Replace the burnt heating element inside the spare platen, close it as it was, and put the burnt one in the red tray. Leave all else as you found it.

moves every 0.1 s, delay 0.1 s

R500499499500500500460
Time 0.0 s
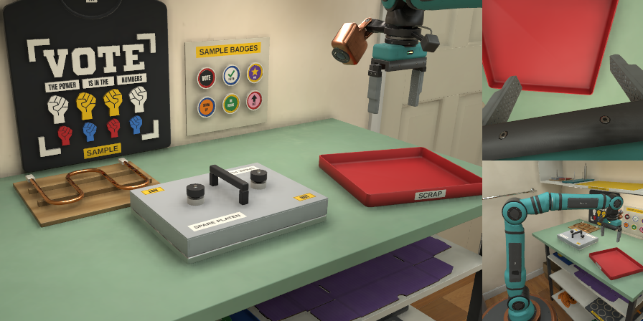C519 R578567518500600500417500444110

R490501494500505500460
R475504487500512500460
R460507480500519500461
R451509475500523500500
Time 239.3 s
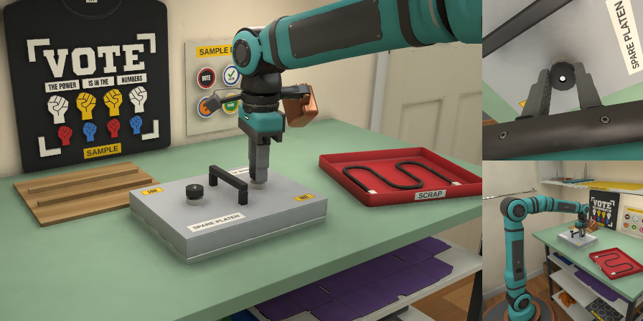C519 R508593485500600500489500599029

R501499499500573500500
R501499499500554500500
R501499499500532500500
hold
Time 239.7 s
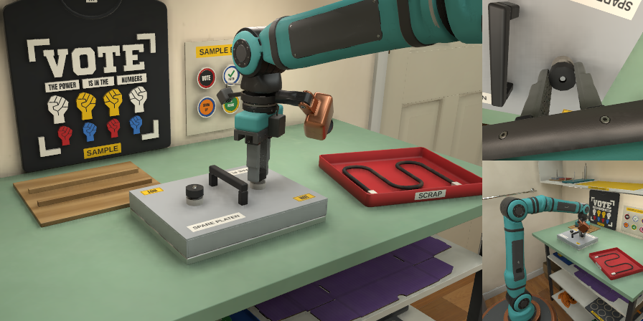C519 R508593485500600500557500582029

hold
hold
hold
R500499499500479500512
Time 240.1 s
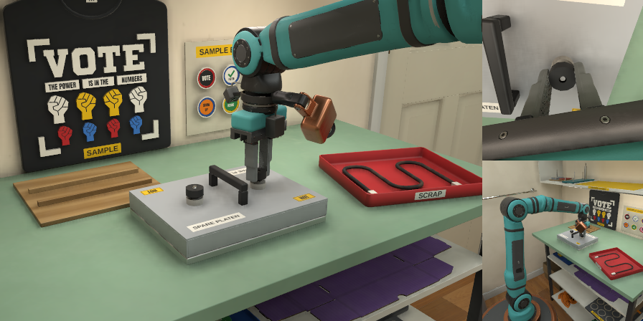C519 R508593485500600500562500578029

R500499499500457500500
R500499499500437500500
R501499500500429500500
R501499499500427500500
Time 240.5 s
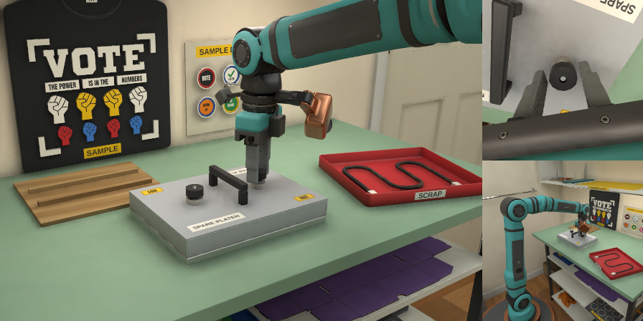C519 R508593485500600500525500597041

R501499499500426501500
R501499499501426501500
R501499500501425500500
R501499500501426500500
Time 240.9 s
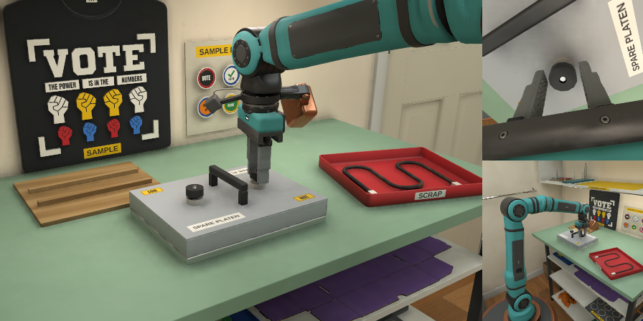C519 R508593485500600499449500586041

R500499499501426500500
R500499499500426500500
R501499499500426500500
R501498499500425500500
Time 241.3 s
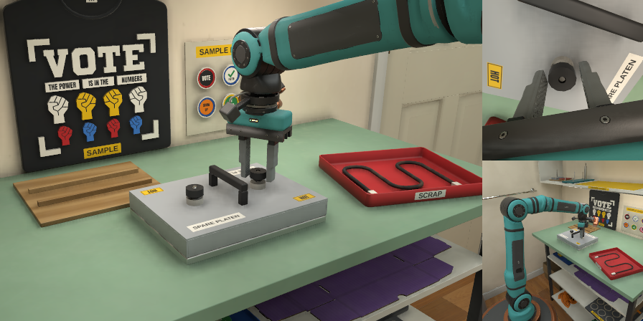C519 R508593485500600500403500525041

R501499500500425500500
R501499500500425501500
R501499500500426500500
R501499499500426500500
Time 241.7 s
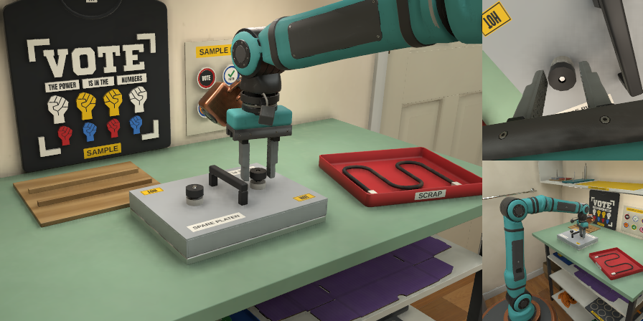C519 R508593485500600500414500449041

R500498499500426500500
R500499499500426500500
R500499500500426500500
R501499500500426500500
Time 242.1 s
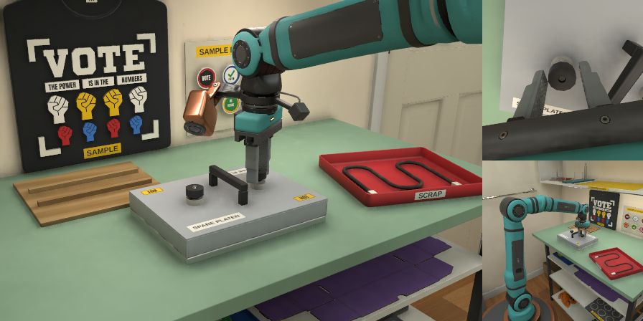C519 R508593485500600501475501403041

R501499499500426500500
R501499499500426500500
R500499499500425500500
R500499500500425499500
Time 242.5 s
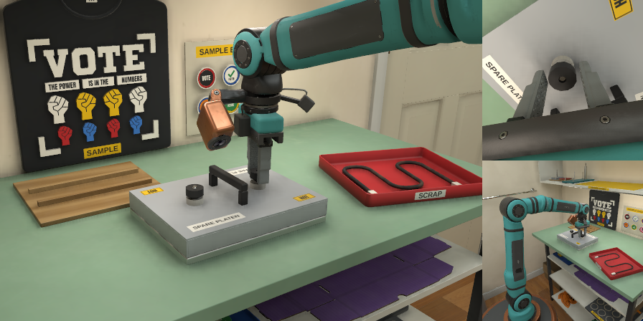C519 R508593485499600501550501414041

R500498500500425499500
R501498500500426499500
R501499499500430499500
R501499499500448500500
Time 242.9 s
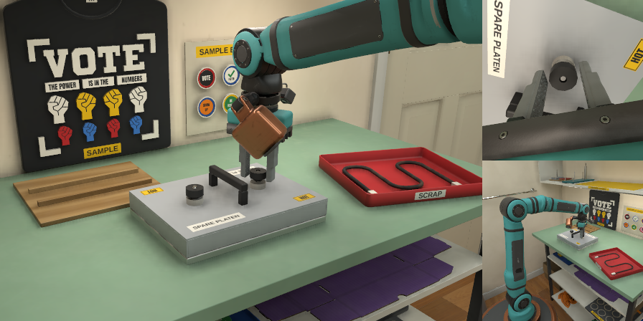C519 R508593485499600501597501475041

R500499499500469500500
hold
R500499499500499500460
R501499499500521500500
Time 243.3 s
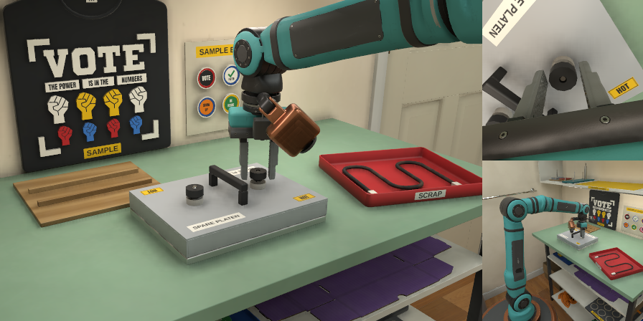C519 R508593485499600500599501511041

R501499499499543500500
R500499499499561500500
R500499499499570500500
R500499499499573500500
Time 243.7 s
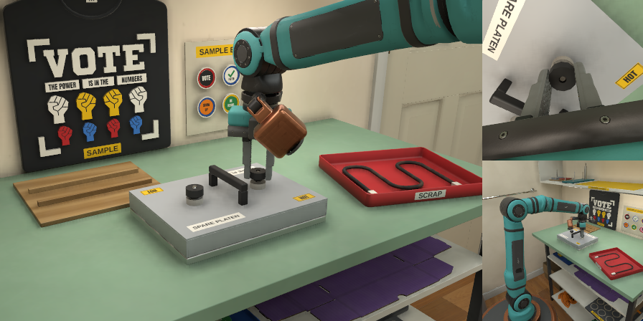C519 R508593485500600500595501470029

R500499499499574500500
R500499499499574500500
R500499499500575500500
R500499499500575501500
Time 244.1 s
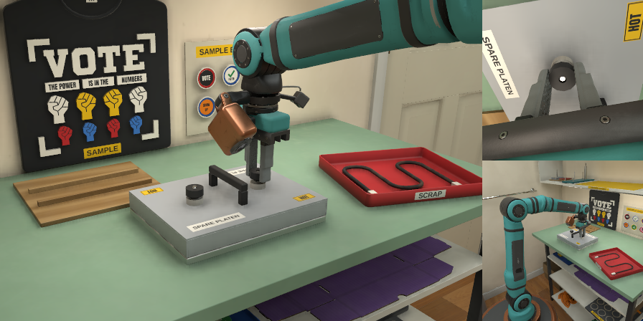C519 R508593485500600500547500412029

R500499499500575501500
R500499499500574501500
R500499499500574501500
R500499499500574501500
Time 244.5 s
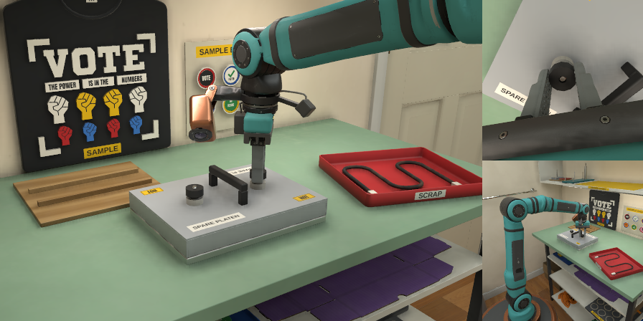C519 R508593485500600500470501405029

R500499499500575501500
R500499499500575501500
R500499499500575501500
R500499500501574501500
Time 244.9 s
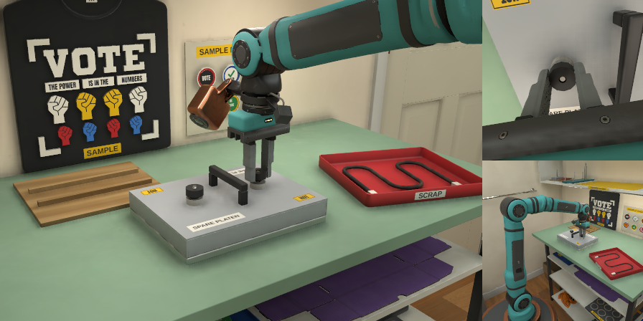C519 R508593485500600500411500454029

R500499500501574501500
R500499500501574501500
R500499500501575501500
R500499499501575500500
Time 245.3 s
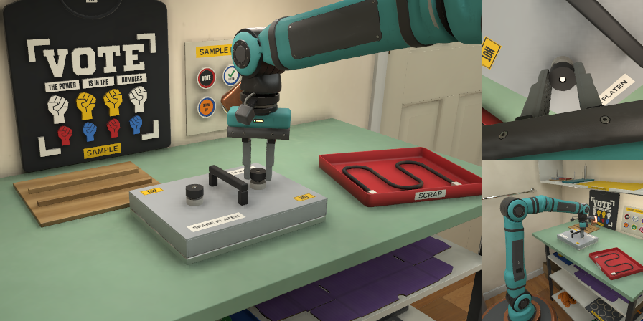C519 R508593485500600500405500530029

R500499499501574500500
R500499499501574500500
R501499499501574500500
R501499499501575500500
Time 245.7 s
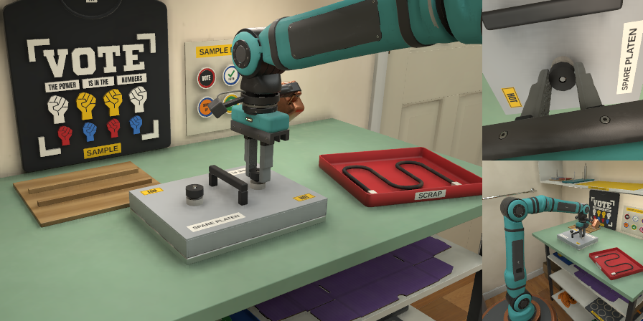C519 R508593485500600500454501589029

R501499499501575500500
R501499499501574500500
R501499499501570500500
R501499499500552500500
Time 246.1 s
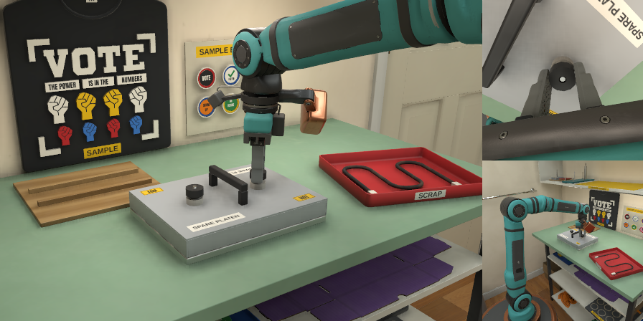C519 R508593485500600500530500595029

R501499499500531499500
hold
hold
hold
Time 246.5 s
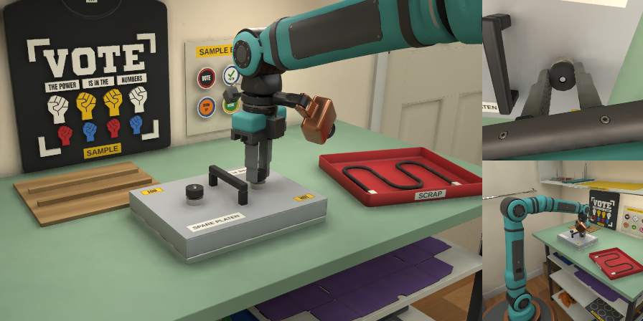C519 R508593485500600500562500579029

hold
R501499499500478500512
R501499499500457500500
R501499499500437500500
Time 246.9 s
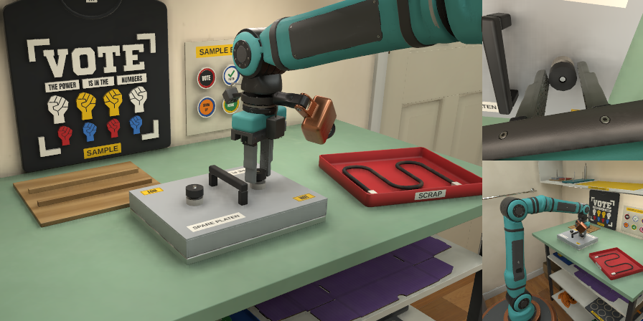C519 R508593485500600500549501587041

R500499500501429500500
R500499500501427500500
R500499500501426500500
R501499499501426500500
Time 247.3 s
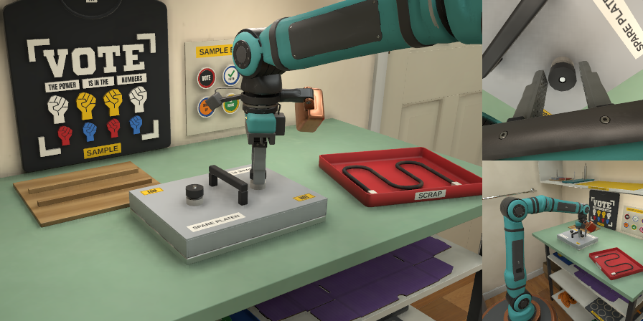C519 R508593485500600500477500597041

R501499499501426500500
R501498499501426500500
R501498499500426500500
R500498499500425500500
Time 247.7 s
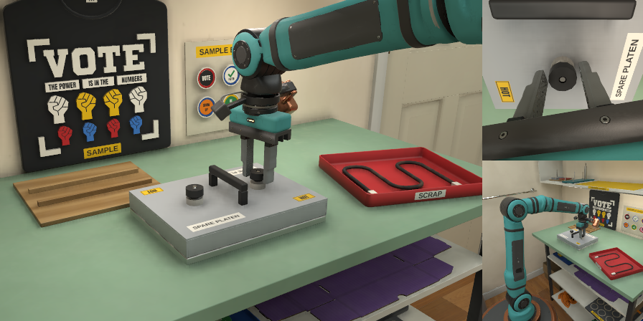C519 R508593485500600500415500552041

R500499499500425500500
R500499499500426500500
R501499500500426500500
R501499500500426500500
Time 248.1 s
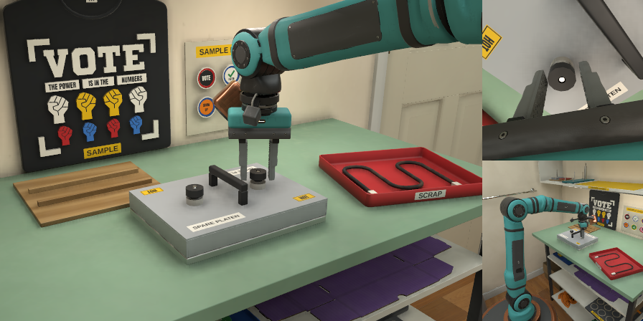C519 R508593485500600500403500477041

R501499500500426501500
R501499499500426501500
R501499499500426500500
R501499499500425500500
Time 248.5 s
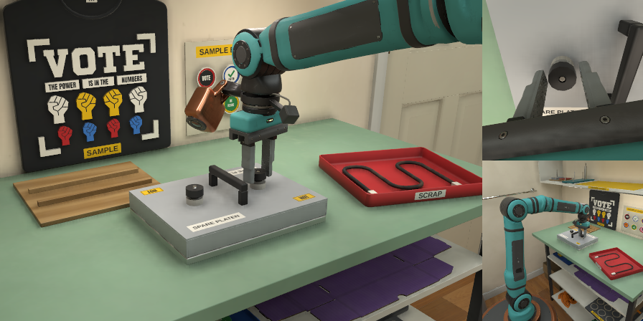C519 R508593485500600500448500415041

R500499499500425500500
R500499500500425500500
R501498500500426500500
R501498500500426500500
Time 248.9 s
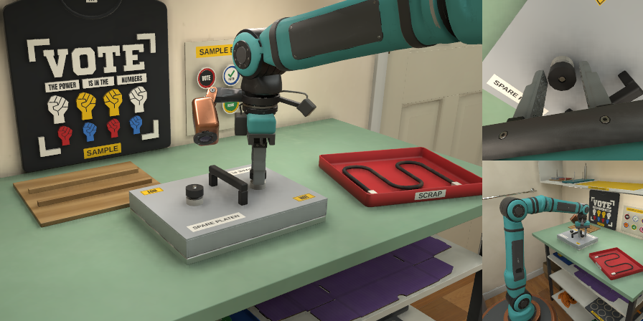C519 R508593485500600501524501403041

R501499499500426500500
R500499499500426500500
R500499499500426499500
R500499499500426499500
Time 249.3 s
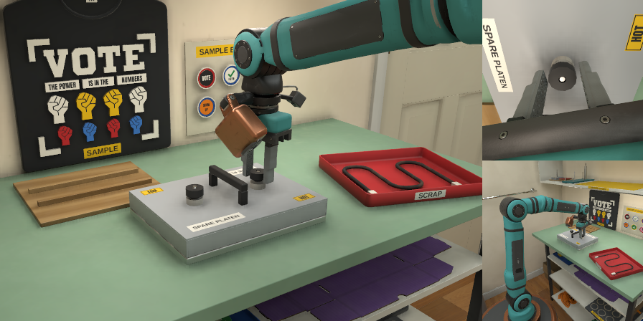C519 R508593485499600500585501448041

R501499499500429499500
R501499499500447499500
hold
R501499500500487500500
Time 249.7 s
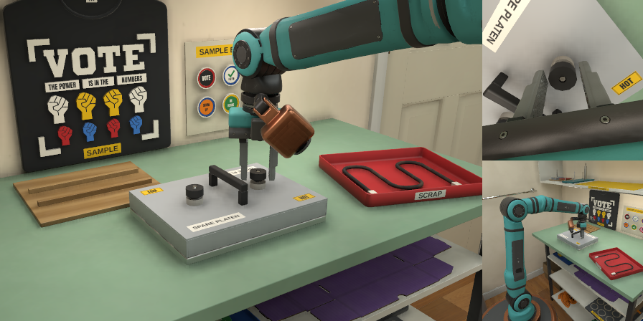C519 R508593485500600500600500508041

R500499500500500500460
R501499500500521500500
R500499499500543500500
R500499499500561500500
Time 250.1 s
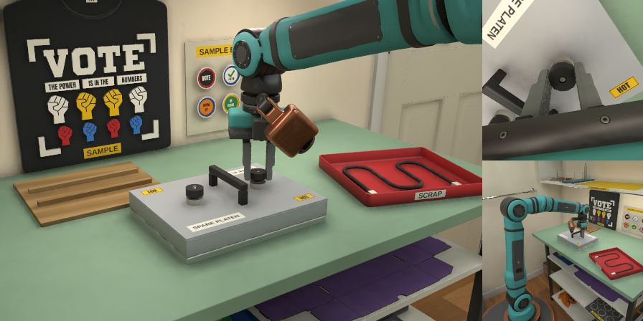C519 R508593485500600500600500495029

R500499499500570500500
R500499499500573500500
R500499499500574500500
R500499499500574500500
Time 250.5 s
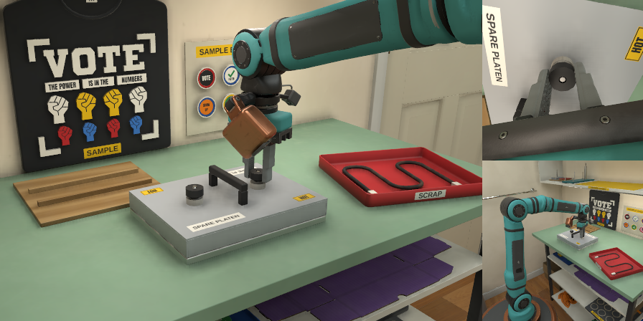C519 R508593485500600500570500429029

R500499499500574501500
R500499499500575501500
R500499499500575501500
R500499499500575501500
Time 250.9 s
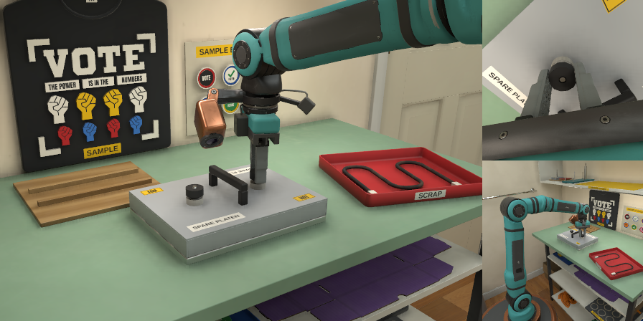C519 R508593485500600500499500400029

R500499499500574501500
R500499499500574501500
R500499499500574501500
R500499499500574501500
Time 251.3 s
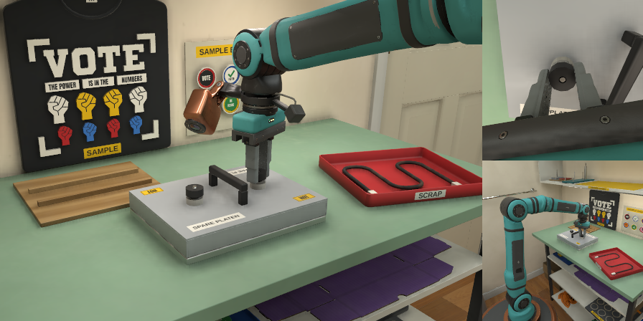C519 R508593485500600500429500430029

R500499499500575500500
R500499500500575500500
R500499500500575501500
R500499500501574501500
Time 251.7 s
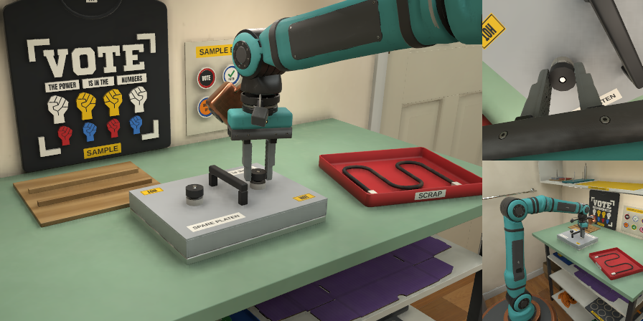C519 R508593485500600500400500501029

R500499500501574501500
R500499499501574500500
R500499499500575500500
R500499499500575500500
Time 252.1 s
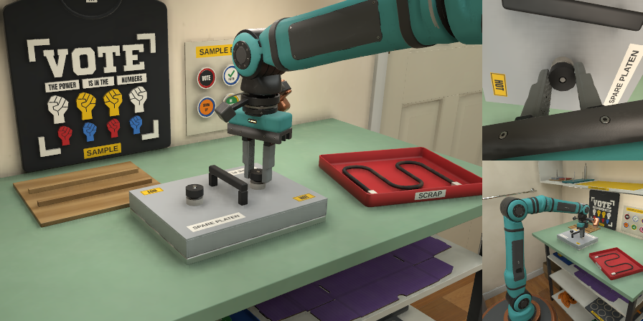C519 R508594485500600500430500571029

R501499499500575500500
R501499499500574500500
R501499499500574500500
R501499499500574500500
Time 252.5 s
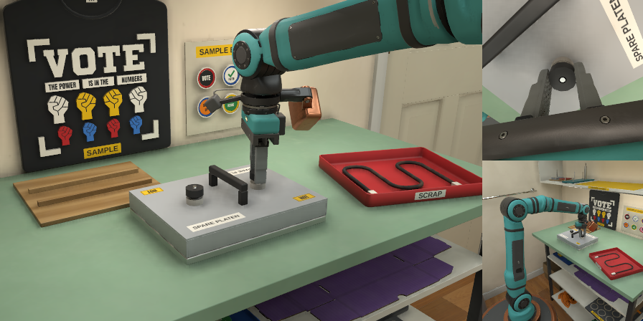C519 R508594485500600500501500600029

R501499499500571500500
R501499499500553500500
hold
hold
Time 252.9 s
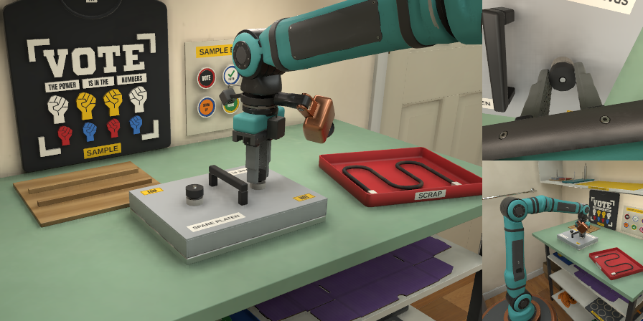C519 R508594485500600500559500580029

hold
hold
hold
R501499499500478500512
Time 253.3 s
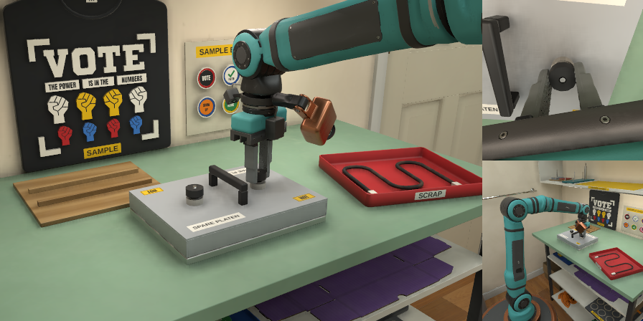C519 R508594485500600500562500578029

R501499499500456500500
R500498499500437500500
R500498500500429500500
R500499500501427500500
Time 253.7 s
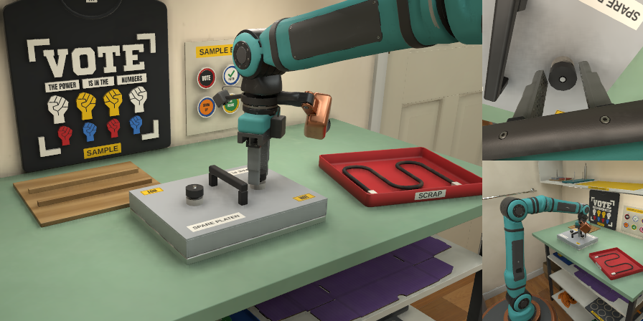C519 R508593485500600500515500599041

R501499499501426500500
R501499499501426500500
R501498499501425500500
R500499500500425500500
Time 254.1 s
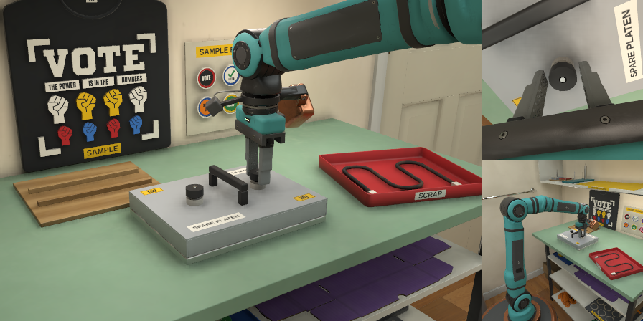C519 R508593485500600500441500581041

R500499500500426500500
R501499499500426500500
R501499499500426500500
R501498499500426500500
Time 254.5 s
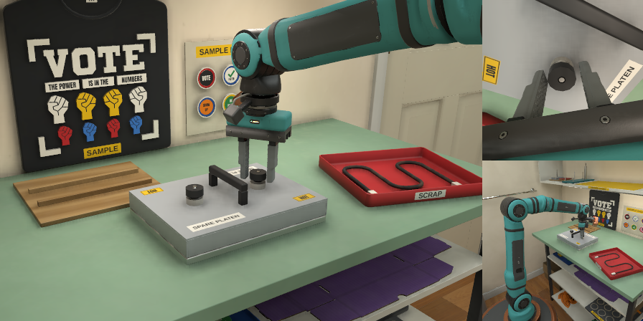C519 R508594485500600500401500516041

R501499499500426500500
R500499500500426501500
R501499499500425501500
R501499499500425501500
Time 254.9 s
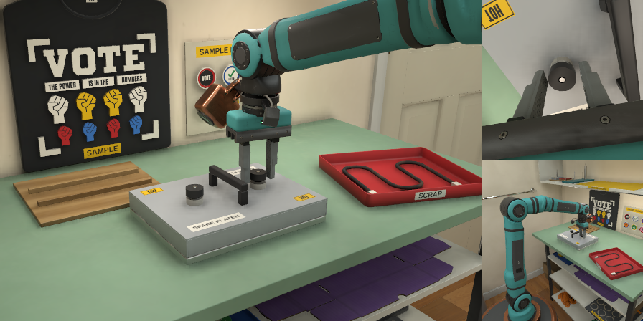C519 R508594485500600500419500441041

R501499499500425500500
R500499500500426500500
R500499500500426500500
R500499500500426500500
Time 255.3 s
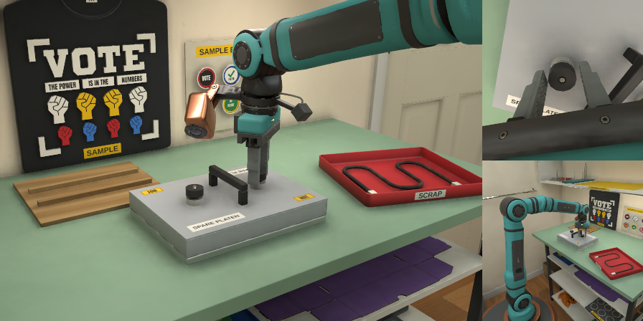C519 R508594485500600500485500401041

R501498499500426500500
R501498499500426500500
R501498499500426499500
R501499499500426499500
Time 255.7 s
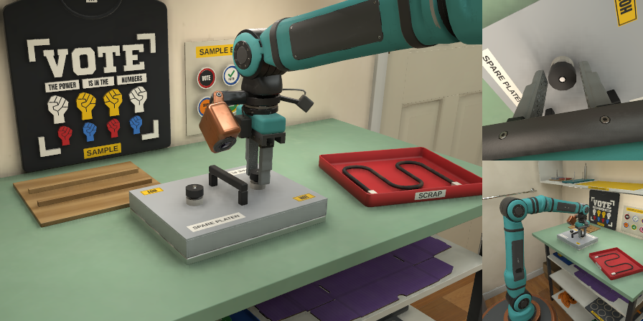C519 R508593485499600500559501419041

R500499500500425499500
R500499500500425500500
R500499500500429500500
R501499499500448500500
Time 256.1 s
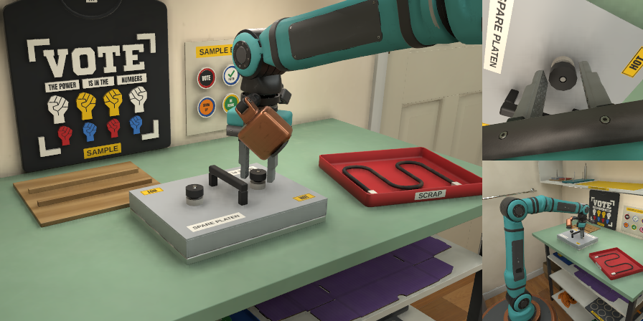C519 R508593485500600500599501484041

R501499499500469499500
hold
R501499499500499499460
R501499499500521500500
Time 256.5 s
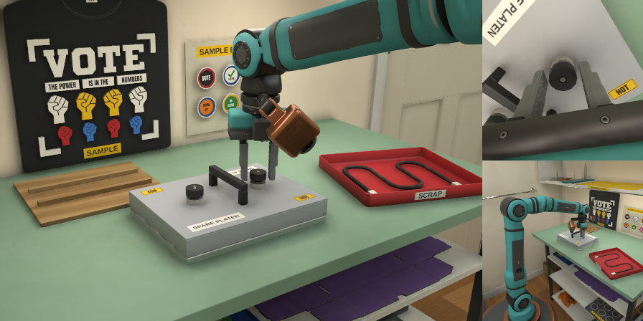C519 R508594485500600500599500511029

R501499499500543500500
R501499499500562500500
R501499499500570500500
R500499499500573500500
